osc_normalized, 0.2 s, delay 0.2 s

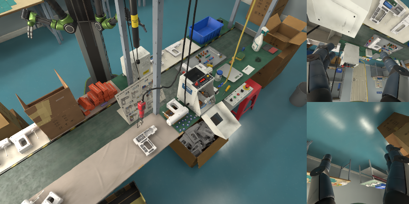R -4 -463 1114, -4 -30 -95, 99 -14 0, 126, tips 0 -75 146, 12 74 147, -12 74 147. L 234 526 1185, 27 39 -88, -82 57 0, 110, tips 0 64 145, 12 -63 147, -12 -63 147. Base. Camera 1710 487 2251, -58 5 -81, 9 100 0

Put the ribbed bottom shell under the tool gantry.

[0.000, 0.000, 0.000, 0.000, 0.000, 0.000, -1.00, 0.000, 0.000, 0.000, 0.000, 0.000, 0.000, 0.000, 0.000, 0.000, 0.000, -0.004, 0.002, 0.000, 0.000, 0.000, -0.74, 0.000, 0.000, 0.000, 0.000, 0.000, 0.000, 0.000, 0.000, 0.000, 0.046, -0.253, -0.107]
